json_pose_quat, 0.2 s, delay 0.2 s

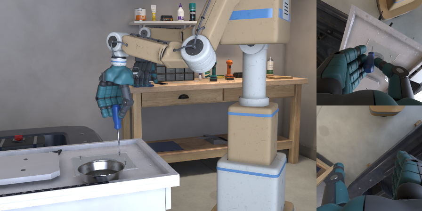R 661 -242 236, 0 0 -100, 0 100 0, 156, tips 0 -96 181, 43 93 184, 14 93 184, -14 93 184, -43 93 184. L 442 395 180, 8 -1 -100, -95 30 -8, 19, tips 0 26 178, 43 -19 184, 14 -19 184, -14 -19 184, -43 -19 184. Camera -326 1503 415, 46 -87 -16, -89 -47 -2
{"right": {"position": [0.661, -0.242, 0.236], "rotation": [0.001, 0.000, -1.000, 0.001], "gripper": 0.156, "thumb": [0.000, -0.096, 0.181], "index": [0.043, 0.093, 0.184], "middle": [0.014, 0.093, 0.184], "ring": [-0.014, 0.093, 0.184], "little": [-0.043, 0.093, 0.184]}, "left": {"position": [0.442, 0.395, 0.180], "rotation": [0.032, -0.589, 0.807, -0.028], "gripper": 0.019, "thumb": [0.000, 0.026, 0.178], "index": [0.043, -0.019, 0.184], "middle": [0.014, -0.019, 0.184], "ring": [-0.014, -0.019, 0.184], "little": [-0.043, -0.019, 0.184]}}

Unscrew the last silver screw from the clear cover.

{"right": {"rotation": [0.002, 0.000, -1.000, 0.002]}, "left": {"position": [0.439, 0.401, 0.173], "rotation": [0.037, -0.887, 0.461, -0.008], "gripper": 0.005, "thumb": [0.000, 0.006, 0.171], "index": [0.043, -0.009, 0.180], "middle": [0.014, -0.009, 0.180], "ring": [-0.014, -0.009, 0.180], "little": [-0.043, -0.009, 0.180]}}
